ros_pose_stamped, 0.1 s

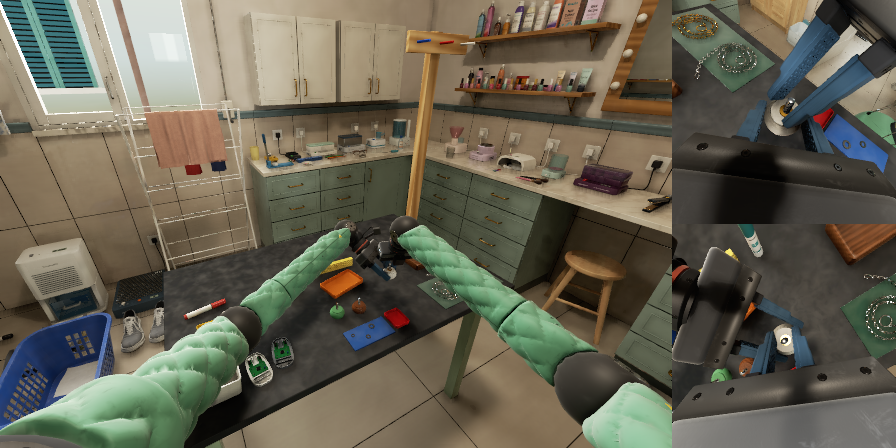R 970 263 142, 39 27 -88, 57 -82 0, 22. L 968 262 108, -2 -82 -57, -100 2 0, 48. Camera 149 47 723, 79 41 -46, 46 -89 0
right_pose: {position: {x: 0.9702, y: 0.2630, z: 0.1425}, orientation: {x: -0.925, y: -0.292, z: -0.232, w: 0.073}}
right_gripper: {position: 0.0224}
left_pose: {position: {x: 0.9684, y: 0.2621, z: 0.1076}, orientation: {x: 0.620, y: -0.633, z: 0.325, w: 0.331}}
left_gripper: {position: 0.0482}

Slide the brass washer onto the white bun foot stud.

right_pose: {position: {x: 0.9697, y: 0.2631, z: 0.1363}, orientation: {x: -0.925, y: -0.292, z: -0.233, w: 0.073}}
left_pose: {position: {x: 0.9684, y: 0.2621, z: 0.1078}, orientation: {x: 0.620, y: -0.633, z: 0.326, w: 0.331}}
left_gripper: {position: 0.0387}
